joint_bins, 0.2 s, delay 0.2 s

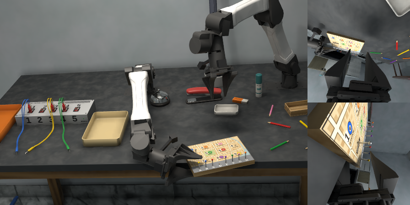R joints 7 69 58 -5 27 51, 620 -62 811, 27 93 -24, -9 27 96, 60. L joints 46 26 70 69 114 64, 381 11 938, 46 11 -88, -34 94 -6, 45. Camera 1796 33 1675, -87 -16 -47, -12 99 -11

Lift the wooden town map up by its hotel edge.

127 128 123 127 121 143 38 128 128 128 128 128 128 153
